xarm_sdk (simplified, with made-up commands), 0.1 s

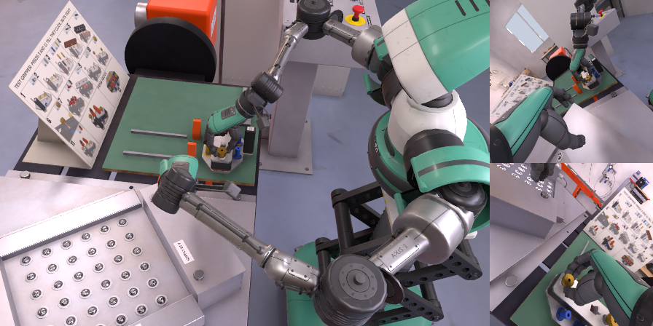R 497 -101 89, -1 1 -100, 99 11 -1, 16, tips 13 30 124, 24 62 126, 6 60 125, -10 40 64, -21 39 58. L 560 116 178, 1 -21 -98, -4 98 -21, 67, tips 15 -6 125, 24 -88 126, 6 -88 125, -10 -40 66, -21 -39 59. Base. Camera 480 752 951, -4 -68 -73, -100 -2 7
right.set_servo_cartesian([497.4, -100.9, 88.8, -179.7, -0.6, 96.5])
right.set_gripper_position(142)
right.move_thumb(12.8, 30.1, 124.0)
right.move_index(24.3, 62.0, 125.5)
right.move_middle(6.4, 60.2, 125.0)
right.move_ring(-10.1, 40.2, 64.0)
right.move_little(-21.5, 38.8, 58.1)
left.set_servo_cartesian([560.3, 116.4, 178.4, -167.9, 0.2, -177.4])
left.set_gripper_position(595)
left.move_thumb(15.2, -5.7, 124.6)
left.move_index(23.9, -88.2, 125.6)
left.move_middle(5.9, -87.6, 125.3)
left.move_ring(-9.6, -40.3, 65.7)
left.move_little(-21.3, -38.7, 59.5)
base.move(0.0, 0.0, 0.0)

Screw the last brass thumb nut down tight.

right.set_servo_cartesian([498.1, -100.8, 89.3, -179.6, -0.4, 73.0])
right.set_gripper_position(3)
right.move_thumb(18.3, 51.9, 117.0)
right.move_index(21.7, 49.0, 121.5)
right.move_middle(5.4, 49.2, 120.5)
right.move_ring(-10.1, 40.2, 61.1)
right.move_little(-20.4, 39.3, 56.0)
left.set_servo_cartesian([560.4, 116.6, 178.3, -167.9, 0.2, -177.4])
left.set_gripper_position(599)
left.move_thumb(15.3, -5.8, 124.6)
left.move_index(23.8, -88.4, 125.6)
left.move_middle(5.9, -87.8, 125.3)
left.move_ring(-9.7, -40.4, 65.4)
left.move_little(-20.9, -38.7, 58.9)
